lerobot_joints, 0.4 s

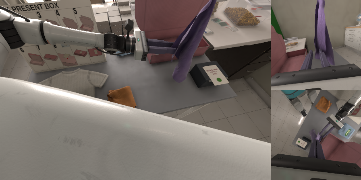R joints 140 8 -123 60 -37 99 80, 488 -84 1172, 1 0 -100, 63 77 1, 2. L joints 85 42 -108 102 -138 -16 37, 527 -41 971, 32 -94 -14, -95 -33 0, 28. Torso joints 313. Base. Head 15 62. Camera 132 17 1263, 45 12 -88, 26 -97 0
{"right_j1.pos": 140.1, "right_j2.pos": 8.0, "right_j3.pos": -123.3, "right_j4.pos": 59.9, "right_j5.pos": -37.0, "right_j6.pos": 98.5, "right_j7.pos": 80.0, "right_grip.pos": 1, "left_j1.pos": 85.5, "left_j2.pos": 42.5, "left_j3.pos": -108.2, "left_j4.pos": 101.5, "left_j5.pos": -137.6, "left_j6.pos": -15.5, "left_j7.pos": 37.0, "left_grip.pos": 22, "t1.pos": 313.4, "forward.pos": 0.0, "left.pos": 0.0, "turn_left.pos": 0.0, "pan.pos": 15.0, "tilt.pos": 62.1}

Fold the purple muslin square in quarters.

{"right_j1.pos": 140.2, "right_j2.pos": 8.0, "right_j3.pos": -123.3, "right_j4.pos": 59.9, "right_j5.pos": -37.0, "right_j6.pos": 98.5, "right_j7.pos": 80.1, "right_grip.pos": 0, "left_j1.pos": 84.6, "left_j2.pos": 41.7, "left_j3.pos": -107.7, "left_j4.pos": 100.9, "left_j5.pos": -137.5, "left_j6.pos": -15.3, "left_j7.pos": 36.4, "left_grip.pos": 16, "t1.pos": 313.5, "forward.pos": 0.0, "left.pos": 0.0, "turn_left.pos": 0.0, "pan.pos": 15.0, "tilt.pos": 62.1}
